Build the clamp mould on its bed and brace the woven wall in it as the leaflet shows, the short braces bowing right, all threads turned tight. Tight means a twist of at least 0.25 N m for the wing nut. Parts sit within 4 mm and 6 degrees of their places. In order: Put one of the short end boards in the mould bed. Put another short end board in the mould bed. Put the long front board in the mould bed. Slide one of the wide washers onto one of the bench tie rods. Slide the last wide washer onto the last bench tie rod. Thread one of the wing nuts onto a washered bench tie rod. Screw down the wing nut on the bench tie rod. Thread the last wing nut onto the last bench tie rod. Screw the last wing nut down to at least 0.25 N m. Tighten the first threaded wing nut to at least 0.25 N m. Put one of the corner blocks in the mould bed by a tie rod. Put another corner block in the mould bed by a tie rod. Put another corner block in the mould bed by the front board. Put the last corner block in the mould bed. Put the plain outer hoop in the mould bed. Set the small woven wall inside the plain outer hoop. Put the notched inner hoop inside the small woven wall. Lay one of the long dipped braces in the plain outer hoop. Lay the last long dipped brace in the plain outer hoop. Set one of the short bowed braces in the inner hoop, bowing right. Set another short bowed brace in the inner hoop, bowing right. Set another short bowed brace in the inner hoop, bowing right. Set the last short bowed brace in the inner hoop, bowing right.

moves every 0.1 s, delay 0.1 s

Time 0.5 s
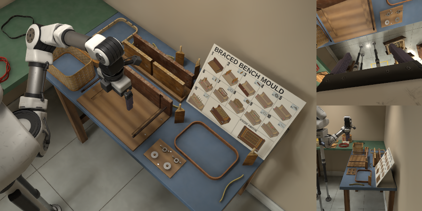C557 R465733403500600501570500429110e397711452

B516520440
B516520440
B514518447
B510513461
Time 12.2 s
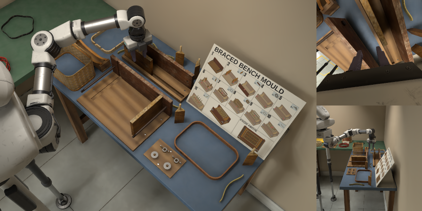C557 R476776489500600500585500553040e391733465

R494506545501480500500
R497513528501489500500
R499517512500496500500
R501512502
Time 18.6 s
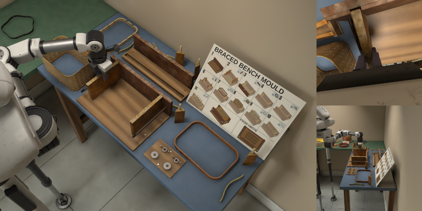C557 R438792471500600501572501431016e350742453

R500503500
hold
hold
hold
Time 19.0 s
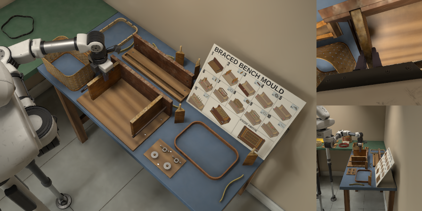C557 R438793471500600501572501431016e350743454

R500500500500500500518
hold
hold
hold
hold
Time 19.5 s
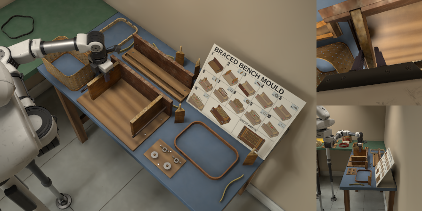C557 R438793471500600501572501431034e350743454

hold
hold
hold
R500490500
R500478500500500500506
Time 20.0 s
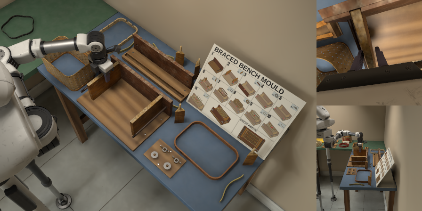C557 R438793471500600501572501431034e350743454

R502468501500499500500
R508464504500496500500
R526472512500486500500
R543484519499475500500
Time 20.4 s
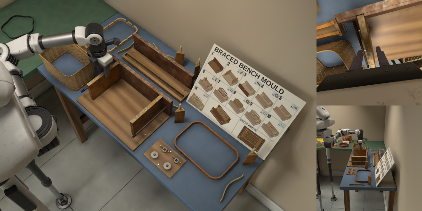C557 R439781472500600501574501433040e352737454

R553494523499467500500
R554497524500462500500
R552499523501459500500
R551500523501458500500
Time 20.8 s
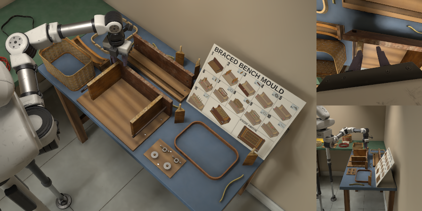C557 R459777481500600500596500471040e372730461

R551500523501458500500
R551500523500458500500
R552500523500459500500
R552501523501462500500
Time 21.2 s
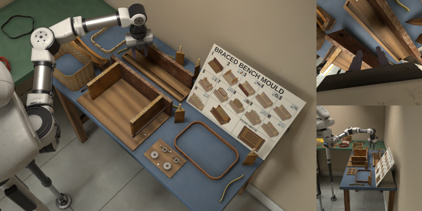C557 R480776491499600500595501531040e396727463

R547505521501470500500
R539510518501478499500
R524515512501487499500
R510518506501494500500
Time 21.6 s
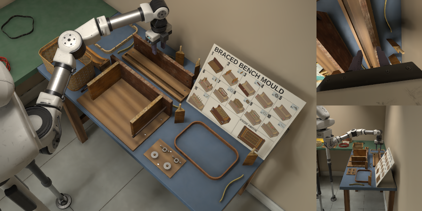C557 R500778499499600499572501569040e420730461

R501513502
hold
hold
hold
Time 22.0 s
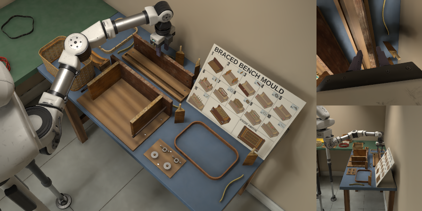C557 R502783501499600500568501573040e422733461

R500510501500500499500
R501519501
R500524501
R500522500501501500500
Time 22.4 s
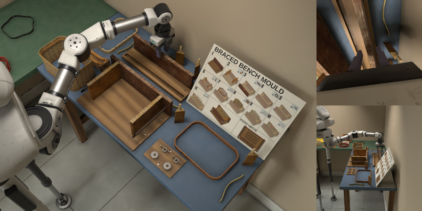C557 R502787501500600500568500573040e422734462

R500519500
R500513500
R500507500
hold
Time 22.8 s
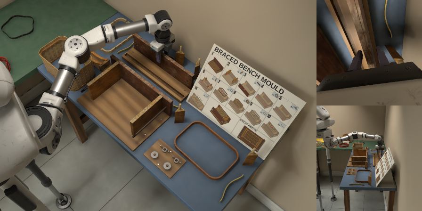C557 R502794501500600501569500572040e421738463

hold
R500500500500500500460
hold
hold
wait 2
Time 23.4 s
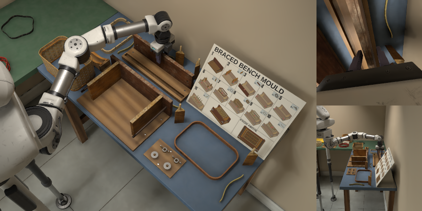C557 R502795501500600501569499572034e420738463

hold
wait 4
R500498500
R500493500e500491500
R500486500e500483500
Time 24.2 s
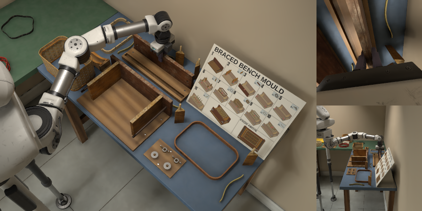C557 R502795501500600501569500572016e421738463

R500477500e500477500
R500472500e500475499
R500467500e501473499
R500469500e501474499
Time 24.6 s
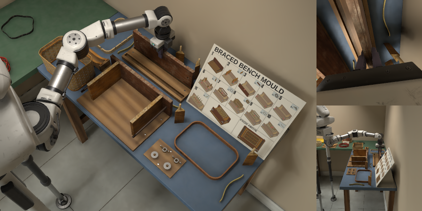C557 R502787501500600501569499572016e421730463

R500474500e500475499
R500478500e500478500
R500477499e500478500
R500477499e500478500
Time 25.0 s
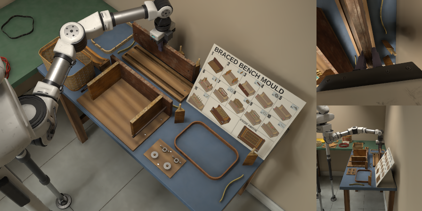C557 R502776501500600501569499572016e421719463

R500476500e500477500
R500476500e500477500
R500477500e500477500
R500481500e499478500
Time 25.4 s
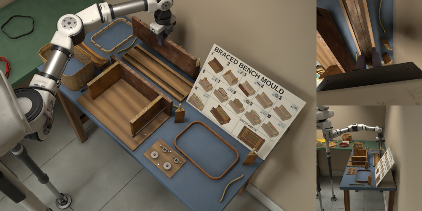C557 R502767501500600501569499572016e421710463

R499487500e499484501
R499493500
hold
R500498500
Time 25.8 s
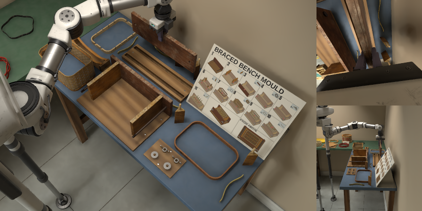C557 R502761501500600501569499572016e420704463

hold
hold
B499500500
B492498500
B479494500
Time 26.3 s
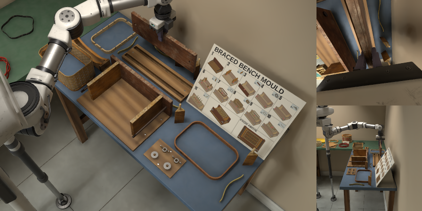C557 R502761501500600501569500572016e420704463

B465491500
B453488501
B445486501
B440485501
